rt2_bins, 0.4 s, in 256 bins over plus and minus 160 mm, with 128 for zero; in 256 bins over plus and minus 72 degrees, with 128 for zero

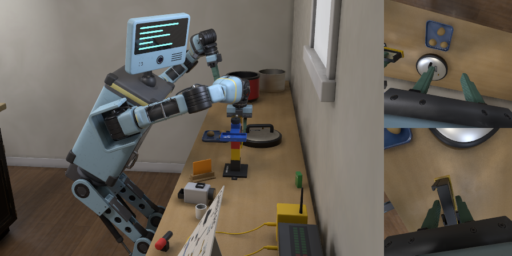R 535 33 119, 0 -1 -100, 100 1 0, 34. L 402 323 300, 21 -1 -98, -1 100 -1, 58. Base. Camera 655 -1819 792, -17 93 -33, 99 17 -3

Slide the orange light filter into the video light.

0 128 128 154 128 128 128 175 128 128 128 128 128 128 119 128 128 128
